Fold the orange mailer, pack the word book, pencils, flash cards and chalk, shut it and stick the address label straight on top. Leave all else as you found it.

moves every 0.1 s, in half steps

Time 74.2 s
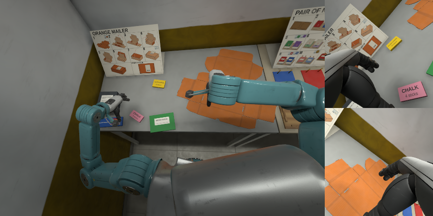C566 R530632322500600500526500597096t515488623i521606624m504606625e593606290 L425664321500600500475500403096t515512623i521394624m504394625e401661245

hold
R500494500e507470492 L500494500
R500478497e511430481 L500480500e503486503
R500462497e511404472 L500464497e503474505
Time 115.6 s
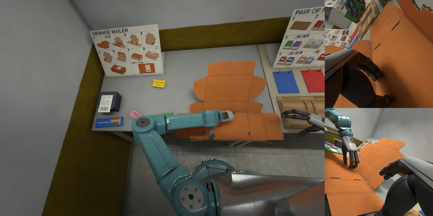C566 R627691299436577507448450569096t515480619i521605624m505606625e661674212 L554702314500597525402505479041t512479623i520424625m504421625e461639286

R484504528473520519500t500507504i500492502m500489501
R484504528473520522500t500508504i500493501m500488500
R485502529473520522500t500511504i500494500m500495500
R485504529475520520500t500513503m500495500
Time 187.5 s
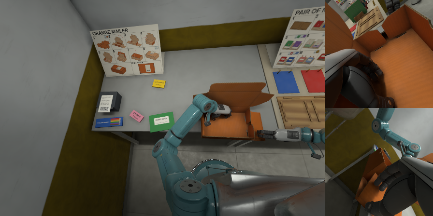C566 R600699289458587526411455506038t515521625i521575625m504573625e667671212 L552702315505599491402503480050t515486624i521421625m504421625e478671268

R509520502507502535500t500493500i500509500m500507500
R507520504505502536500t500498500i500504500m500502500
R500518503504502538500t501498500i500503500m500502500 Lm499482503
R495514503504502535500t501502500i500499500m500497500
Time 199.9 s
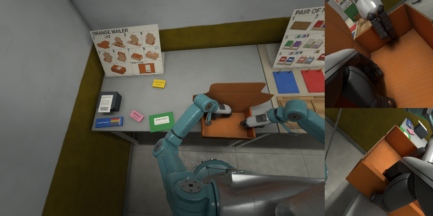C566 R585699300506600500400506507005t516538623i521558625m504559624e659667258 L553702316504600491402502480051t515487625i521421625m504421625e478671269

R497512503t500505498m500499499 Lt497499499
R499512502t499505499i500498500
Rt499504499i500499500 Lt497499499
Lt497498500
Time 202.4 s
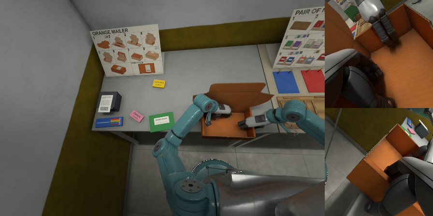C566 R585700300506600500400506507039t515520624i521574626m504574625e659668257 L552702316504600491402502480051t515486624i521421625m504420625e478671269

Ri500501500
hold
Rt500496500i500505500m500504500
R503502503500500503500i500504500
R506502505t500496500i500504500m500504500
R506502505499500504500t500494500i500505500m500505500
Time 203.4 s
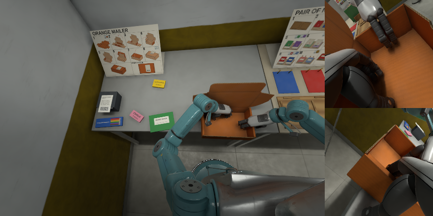C566 R586701301502600500400502507060t515509625i521585626m504585625e661667255 L552702316504600491402502480051t515486625i521421625m504420625e478671269

R506500505500500506500t500497500i500503500m500503500
R506502505500500506500t500492500i500508500m500508500
R506502505t500496500i500504500m500504500
R506502505499500504500t500491500i500508500m500508500
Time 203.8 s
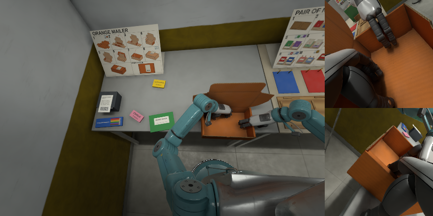C566 R588701301498600501400498507074t515503625i521592626m504592626e662667254 L552702316504600491402502479050t515486625i521421625m504420625e478671269

R505502504500500506500t500496500i500504500m500504500
R505502504t500492500i500508500m500508500
R506500505500500503500t500495500i500505500m500505500 Lm500501501
R505500507499500504500t500491498i500508498m500509499 Lt497498499
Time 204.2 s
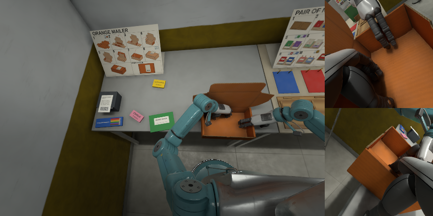C566 R589701302495600501400495507091t515494625i521601626m504599626e663667253 L552702316504600491402502479050t514485625i521421625m504420625e478671269

R506502505500500506500t500496499i500504499m500505500
R506502505500500506500t500492497i500508497m500509498
R506502505499500504500t501497499i500503499m500504500
R506502505499500504500t500492496i500507496m500508496 Lt498498500
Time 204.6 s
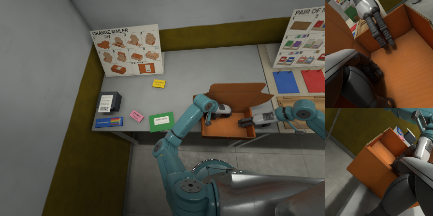C566 R590701303491600501401491507096t515487622i521606624m504608624e664667252 L552702316504600491402503480050t514486624i521421625m504420625e478671269

R505502504t500495498i500506497m500504498
R506500505t500491495i500511493m500508494
R509500505t500498499i500506496m500502499
R509500505t500495497i500512491m500506496
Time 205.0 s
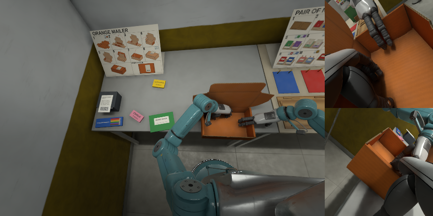C566 R591701303490600501401490507096t515479619i521614620m504615620e665666251 L552702316504600491402503480050t514486624i521421625m504420625e478671269

R506500505t501500499i500501499m501500500 Lt499499501
R506500505t500495496i500504497m500505496
R507500504t499494496i500502498m500506496 Lm500502502
R507500504t498489492i500509492m500511491
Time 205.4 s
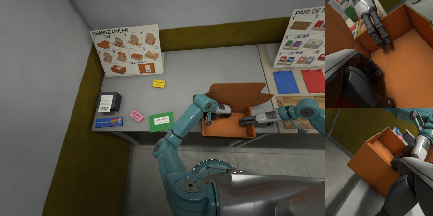C566 R593700304490599501401490507096t515475616i521620616m504620617e666666251 L552702316504600491402502480050t514485625i521421625m504420625e478671269

R506500505t500489490i500510491m500511491
R508500507
R506504505i500504497
R503514503 Lt500499499m500501501
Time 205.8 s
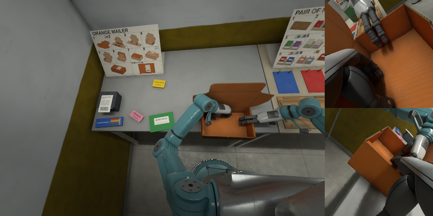C566 R594700304490599501401490507096t515464606i521629607m504630608e667665251 L552702316504600491402502480050t514486625i521421625m504421626e478671269

R499520502
R499518502
R502518501500500500500 Lt500499500
R502522501
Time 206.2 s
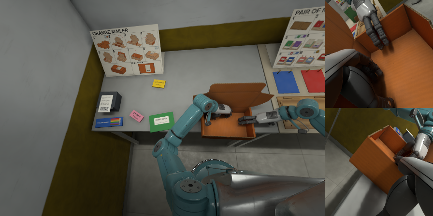C566 R594703305489599501401489507096t515464606i521631606m504631608e666666250 L552702316505600492402503480050t514486624i521421625m504420625e478671269

R502526501
R503530500i499497502 Lt501500501
R506532500i499496503
Ri500495504
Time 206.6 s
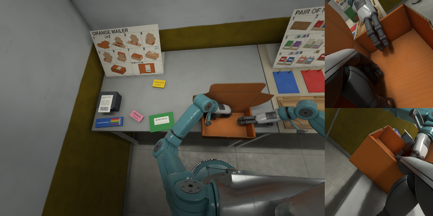C566 R593704305486599502401486507096t515464606i521633604m504631608e666667249 L552702316504600492402503480050t514485624i521421625m504420625e478671269

Ri500494505
Ri500494506
Ri500493506
R508526499i500492507 Lt502501500
R508514499 L495522496
R508494499t500502503i500495504m500497503 L497518497
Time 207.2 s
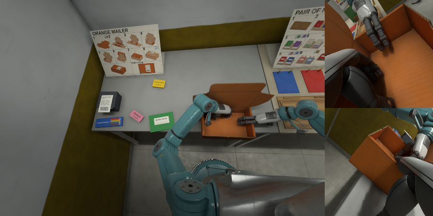C566 R593703305487599501401487507096t515464606i521630607m504631608e666667250 L552702316504600491402502480050t514485624i521421625m504420625e478671269

R507462501t500508508i500499501m500491508 L498514499t502501500
R504426501500500497500t500511509i500501499m500488510 L500510497t502501500
R497408503499502504500t500510507m500487509e506482521 L500508497
R495410506499506510500t500508505m500487508 L494508500497500503500t500500501
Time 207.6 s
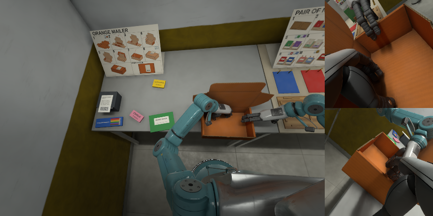C566 R594690305488599501401488508096t515474615i521629607m504619618e668663253 L553702316504599491402502480050t516486624i521421625m504421626e478671269

R493428508497512519500m500487507 L481508510505500504500t499500500
R491448511496516526500t500504502m500488505 L465508522512498505500
R487458509497518531500t500503502m500489503 L455508530516498506500m499500501
R485458511497518531500t500504503m500490501 L455508530516498506500m499500500
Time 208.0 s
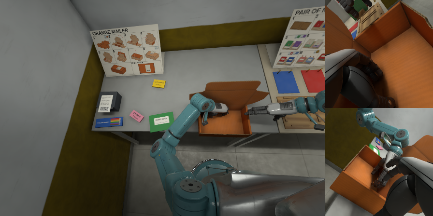C566 R591677306471596501406471518096t515480619i521630607m504604625e669663252 L547702320503600499402502480050t516486624i521421625m504420626e475670268

R488460511497518531500t500505503m500488500 L455506530517498504500
R487460512497518531500t500505503m500488500 L454506532517498504500
R485460511497518531500t500507503m500490500 L454506532519498503500t497502500m500500499
R485460511495518530500t500511503m500495500 L454506532519498503500t497503500
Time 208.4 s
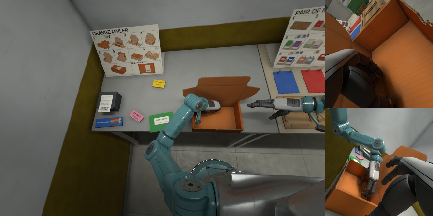C566 R588668309450587504418452531096t515486622i521630607m504589625e668666247 L539702327500599512402503479048t517484624i521421625m504421626e469668266

R485462508495518530500t500512502m500497500 L454506532520500504500
R485460511498518530500 L457508529519500503500t497504501
R485460511498518530500t500501500 L472512518513500500500t497504501
R487464509496516529500 L486516507t498505501
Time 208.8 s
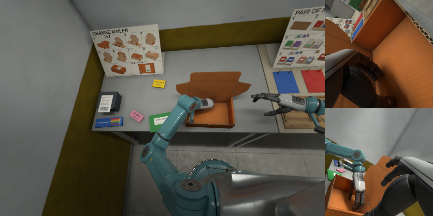C566 R584658311434574510435436542096t515497624i521630607m504587625e664670243 L531702332498597524402504478048t515483624i521421625m504421625e465667264

R492478506497510519500t500498500 L495518503
Rt500501500 Lt499506500
R497502503t500502500 Lt499507500
Rt500507500
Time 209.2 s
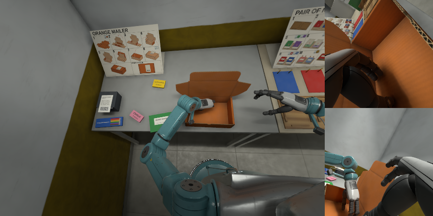C566 R583655312428568512443432546096t515497624i521630607m504587625e663672242 L531702332498597524402503478048t514484624i521421625m504421625e465667264

Rt500508500
Rt500509501i500495504m500496500 Lt499507500
Rt500501500i500497503m500499500
Rt500503500i500492507m500501500 Lt500508501i500499500
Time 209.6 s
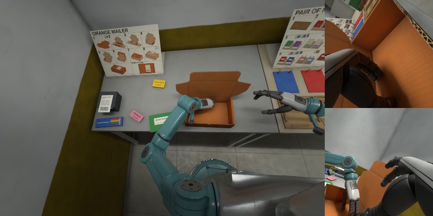C566 R583655312428569512443432546085t515505625i521626610m504584625e663672242 L531702332498597524402504478049t514485624i521421625m504421625e465667264

Ri500489509m500502500
Ri500487509
Ri500486509 Lt500508501
Ri500487507
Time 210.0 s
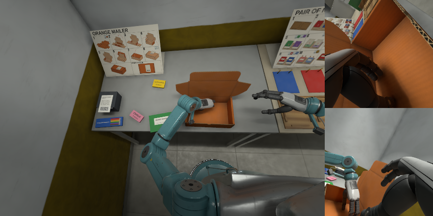C566 R583655312428569512443432546078t515507625i521613620m504586625e663672242 L531702332498597524402503478049t515485624i521420625m504421625e465667264

Ri500486505 Lt500509500
Ri500486503
Lt500510500
Ri500491500
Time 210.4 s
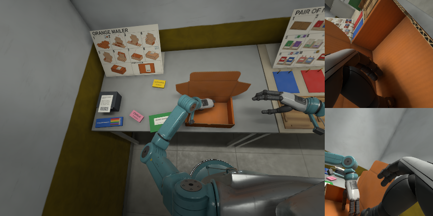C566 R583655312428569512443432546069t515507625i521596626m504586625e663672242 L532702332498597524402503478050t515485624i521420625m504421625e465667264

Rt500501500i500495500m500499500
Rt500517499i500491501m500494499
Rt499500500i500499500m500501500
R498494517498506509500i500498499m500502500 Lt501510500
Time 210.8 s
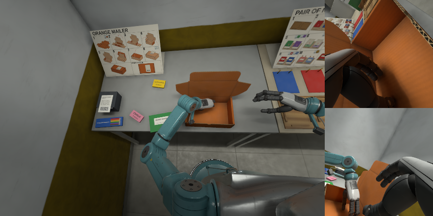C566 R583655312428569512443432546055t515516625i521588626m504583625e663672242 L532702332498597524402503478050t515485624i521420625m504421625e465667264

R497486540494516522500t500492500
R497482553494520529500i500497500 Lt501511501
R497482556495522530500i500498500
R497482556495522530500
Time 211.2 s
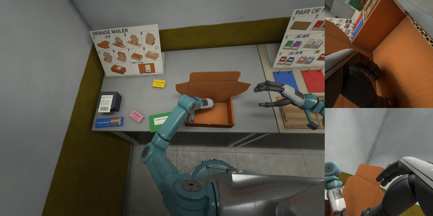C566 R582651321419555520462425554064t515508625i521587625m504586625e656676242 L532702333498597525402503478052t514487625i521420625m504421625e465667264

R494482556492522530500
R484484568493520526500 Lt503509500
R471488583497516519500 Lt503492499i500506499m500503499
R450494576499508510500 Lt503477496i500514498m501507498
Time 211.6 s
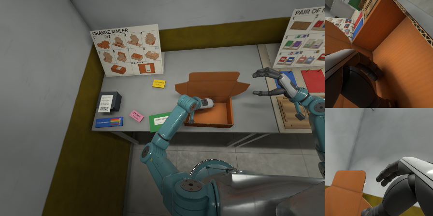C566 R579647336413540529485422561063t515508625i521586625m504586625e646678248 L531702333497597525402503478054t513490625i521421625m504421625e465667264

R433498550 Lt504463491i499523495m501511497
R423500528503502500500 Li500518497m500508499
R422500514504500498500i500498500m500499500e477492530 Lt503488497i500506499m500501500
R442502506513498498500t500502500e496490523 Lt499523506i501485504m500493503
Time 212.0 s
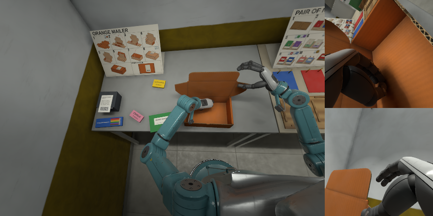C566 R566646343413538530487421560063t515508625i521586625m504586625e637677256 L531703333499597525402504479007t517457617i520439622m504431623e465667263

R476504500527496497500t500511500i500492500m500496500e504494511 Lt498529507i501477504m500490502
R495502496537494497500t500502500i500497500m500497500e499498502 Li502474503
R501502496539492497500t500506500i500495500m500497500e489504498 Lt500519502i502477501
R500504494538492496500t500499500i500501500m500498500 Lt501516501i502484500
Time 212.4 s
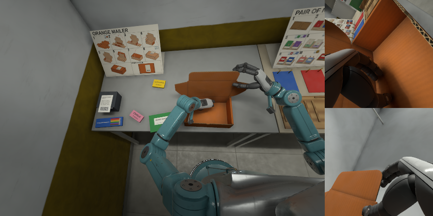C566 R561646343412533535482410540054t516513625i521580625m504583625e636677257 L531702333499597525402504479044t514477623i522415625m504421625e465667263

R498504490538494496500e477506496 Lt502517501
R498504490539494497500t497499499i501501500e482502500 Lt503517501i500503500
R499506492539492497500e483500504 Lt503516501i499510500
R499510492539492497500t493499499e491496511 Lt504515501i499511500
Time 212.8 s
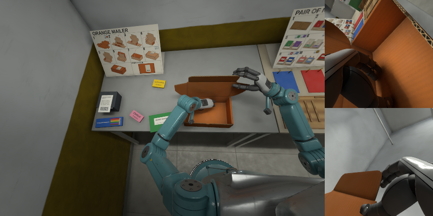C566 R561647340411524538479403513054t521513624i520582625m504582625e632677257 L532702333498597525402504479053t513485624i522412625m504421625e465667264

R499512492539492497500t491498500 Lt505514501i499510500
R499516492539492494500t490497500 Li499508500
R498518493539490494500t488495500i502498501m500501500 Lt506510500
R498524493541490493500t488493500 Lt507509500i500504500
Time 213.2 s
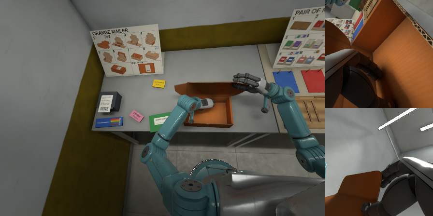C566 R560648338409517538477403489051t520516624i520584625m504582625e629676260 L532702333498597525402504479053t513489624i521421625m504421625e465667264

R498530493541490493500t488491500 Lt507508500
R498536493535492493500t489490500i502496500 Lt507506500i500502500
R500544494531494492500t490489499
R500538497521498494500t491488499 Lt507504501i500501500
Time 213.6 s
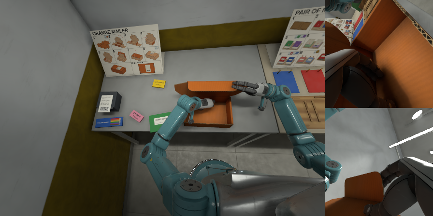C566 R560654335407510536475411461052t514516624i521584626m504582625e627675263 L531702333498597525402504479054t514491624i521422625m504421625e465667264

Rt492487499i502496499 Lt507503501
R506498500t494488499i501495499 Lt507502501i500500501
R515474495501498496500t496489499
R537468485t497492499e540504487 Lt508502500i500499500
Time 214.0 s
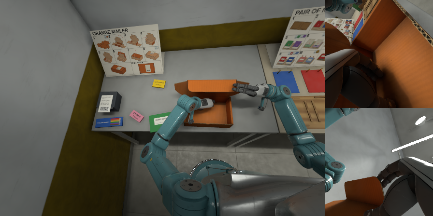C566 R561653334407510536475413457061t510507624i522582625m504582625e628675263 L531702333498597525402503479053t514489625i521423626m504421625e465667264

R562472474t502501500i500496500m500499500e561506476 Lt508501500
R577482466t505515501i499492500m500496500e566506467 Li500498499
R578484465i499495500e561504463 Lt508500501
R556490475500500500500t503503500i499505500m500501500 Li501498500
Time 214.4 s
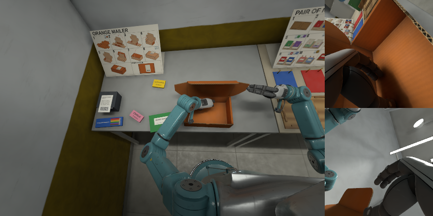C566 R576648327407511536473414457047t514515624i521575625m504579625e641676256 L531702333498597525402503479053t515489624i521421625m504421625e465667264

R525496490 Lt507499500i500499500
R503502500
Lt508498500
hold
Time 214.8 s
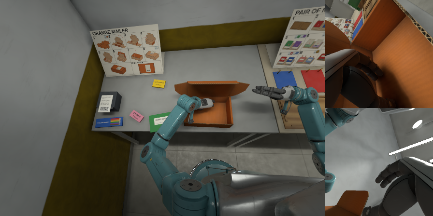C566 R579647326407511536474414457055t515512624i521582625m504582625e643676255 L531702333497597525402503479053t515488624i521420625m504421625e465667264

L497506495497496497500t508503500i500495500m500495500
L491476489495484496500t508510500i500488500m500489500
L486444483495474493500t508517500i500484500m500486500
L481424479498466493500t498512500i500490500
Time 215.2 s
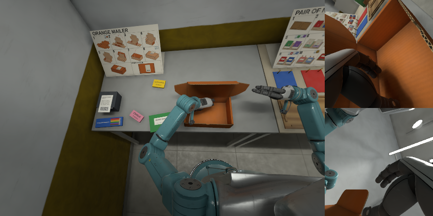C566 R579647326407510536474414457056t514511624i521582625m504582625e643676255 L529696331497597522405504469072t522497625i521409625m504411625e463666263

L477428478497462495500t494504500i500497500
L473436479495460493500t493499500
L470446479495460493500t496503500i500496500m500495500
L462458483495460493500t498509499i500494500m500490500e487500481
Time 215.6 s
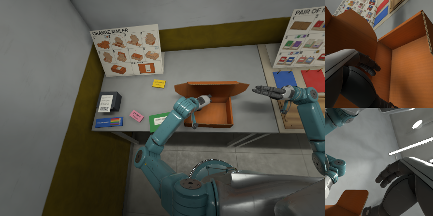C566 R579647326407510536474414457056t514511624i521582625m504582625e643676255 L524682326495598519418507443083t516502625i521404625m504405625e459665259

L450472488494462495500t499514496i500486497m500485498e485500474
L440486490494462495500t500517493i500484494m500483495e478496468
L434496493495462496500
L431500494495460496500t500506496m500494497
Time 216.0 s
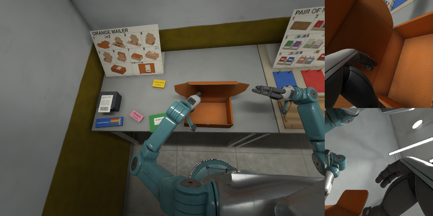C566 R579647326407510536474414457056t514511624i521582625m504582625e643676255 L511679324495599513437507422096t515520619i521387620m504386621e454664253

L431498494495460496500t501501499
L431498494497462495500t502500500
L431500494497462495500
L430502492495460496500
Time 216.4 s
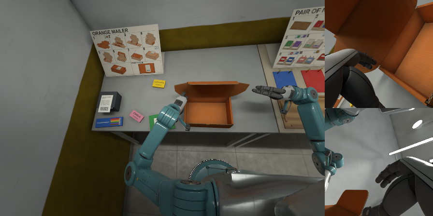C566 R579647326407510536474414457056t515511624i521582625m504582625e643676255 L497678322496599509462507408096t517521618i521385619m504385620e449663244

L428508491494460495500t498500500
L428518485494462495500e497506455
L425534480495462496500
L426554473495464496500
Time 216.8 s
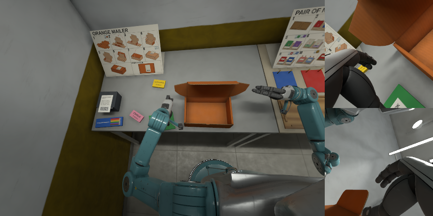C566 R579647326407511536474414457056t515511624i521582625m504582625e643676255 L481682319498600504491504401096t516521618i521385619m504385620e448663234

L432570468495468496500
L448580474497476497500
L468576483498484499500
L487544491499492502500
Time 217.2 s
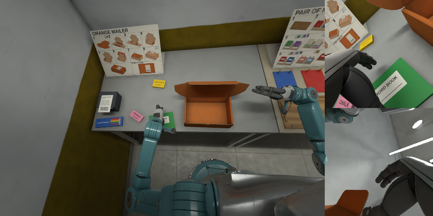C566 R579647326407511536474414457056t515511624i521582625m504582625e643676255 L470697314501600502509502400096t515521618i521385619m504385620e452667221

L497514497
hold
L500500500
hold
L500508500
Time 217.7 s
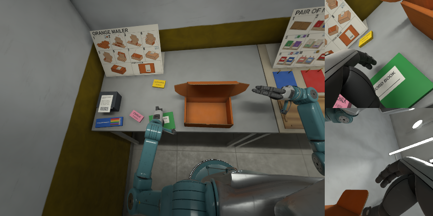C566 R579647326407511536474414457056t514511624i521582625m504582625e643676255 L470699314500600502510502401096t515521618i521385619m504385620e453667220

L499518502500498500500
L497524503500496500500
L497524503500494500500
L497518500
